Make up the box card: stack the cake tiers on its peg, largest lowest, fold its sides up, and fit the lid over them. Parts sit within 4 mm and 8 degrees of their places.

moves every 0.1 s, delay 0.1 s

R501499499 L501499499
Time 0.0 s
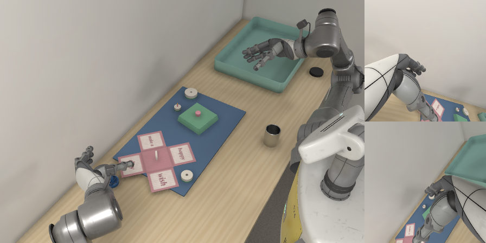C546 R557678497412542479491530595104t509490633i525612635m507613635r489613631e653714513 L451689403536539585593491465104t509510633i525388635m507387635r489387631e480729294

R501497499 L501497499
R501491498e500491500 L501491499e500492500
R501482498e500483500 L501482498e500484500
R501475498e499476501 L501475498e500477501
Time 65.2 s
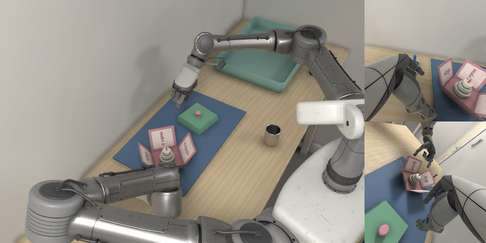C546 R501730502481598506450496413026t514520634i516578635m507547580r489543572e604668502 L475745426523571566596495472063t510502634i516395636m507453581r489457572e438658339

R523502506504482507500t501505500m500500501r500500501 L486501505511509497500e502570428
R527504508504479508500m500500501r500500501 L486503507512510496500e509561442
R530507510504477509500t500502500i500498500 L490504510511509496500e509545463
R531511511504476510500i500501500 L497505513509506497500e507534487
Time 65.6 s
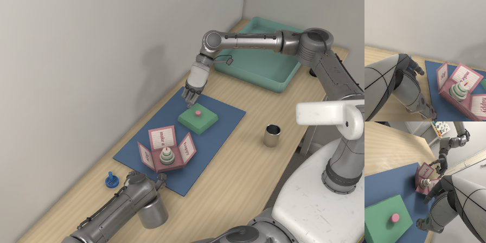C546 R510731505470595506474497404024t514521634i517577635m507547580r489543572e611672503 L471746428535561571591495460062t510502634i516395636m507453581r489457572e438685312

R525515509503481508500t500501500 L502504515506504498500e504527499
R516519506501488505500t500502500 L505504515504502498500e503523507
R507515502 L505504513e501517510
R502506499500498500500 L506504511501500499500e501515511
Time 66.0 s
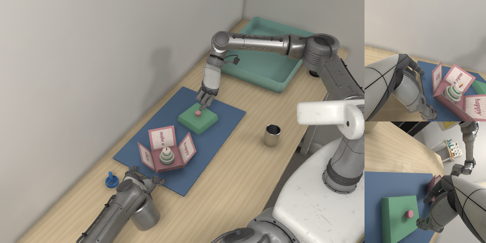C546 R519737509458591499501500400024t514522634i517578635m507547580r489543571e616677504 L472748434542554573588496453062t510502634i516395636m507453581r489457572e440696309

L505502506
L503500502
R501499499
hold
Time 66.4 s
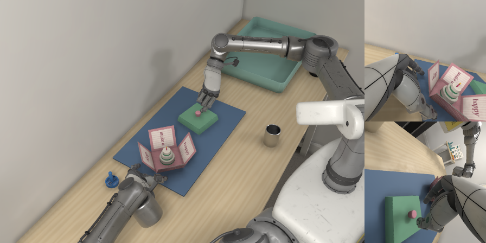C546 R519738509458591499503500400023t514523634i517578635m507547580r489543571e616678504 L473749437542553574588495453062t510502634i516395636m507453581r489457572e440700312

hold
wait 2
R500499500
hold
hold
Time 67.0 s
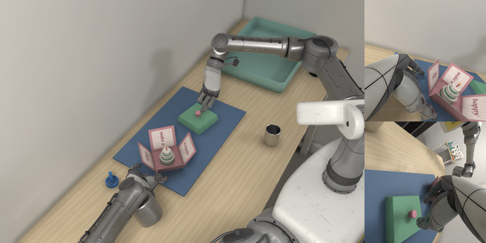C546 R519738509458591499503500400023t514523634i517578635m507547580r489543571e616678504 L473749437542553574588495453062t510502634i516395636m507453581r489457572e440700312

hold
R497507499t500502500i499498500
R493515499t501504500i500495500
R493520499t501504500i500495500
R495519499t501504500i500495500
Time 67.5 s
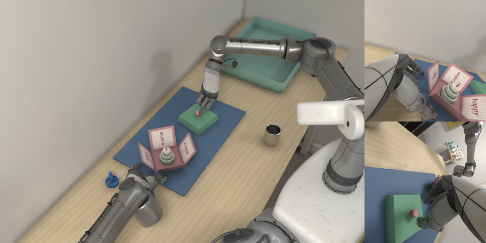C546 R518742509458591498503500400021t514525634i516577636m507547580r489543571e614680503 L473749437542553574588496453062t510502634i516395636m507453581r489457572e440700312

R499517499t501504500i500495500e493508499
R501513499i500495500
R501506499t500504500i500494500
R501502499t500504500i500494500
